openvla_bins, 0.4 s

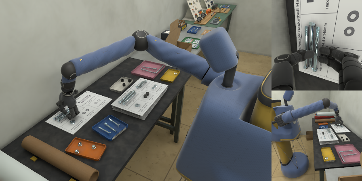R -427 149 1370, -22 73 65, 84 48 -26, 11, tips 0 -18 159, 15 16 160, -15 15 160. Base. Camera 881, -2 -83 -55

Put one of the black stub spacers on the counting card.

128 128 128 128 128 128 39 128 126 128 128 130 128 128 130 128 128 128 128
